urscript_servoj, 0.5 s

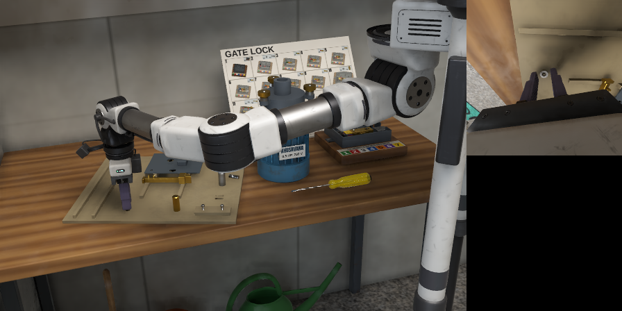R joints -56 83 92 77 97 86 120, 817 174 33, 1 0 -100, 62 -78 0, 26. Torso joints 669. Base. Camera 10 1050 663, 46 -79 -41, -88 -48 -5
servoj([-0.9729, 1.4405, 1.6023, 1.3491, 1.6928, 1.5071, 2.0873])
rq_move(196)
set_torso([0.669])
set_base([0.000, 0.000, 0.0000])

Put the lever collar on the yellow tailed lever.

servoj([-0.9724, 1.4364, 1.6055, 1.3460, 1.6957, 1.5027, 2.0890])
rq_move(255)
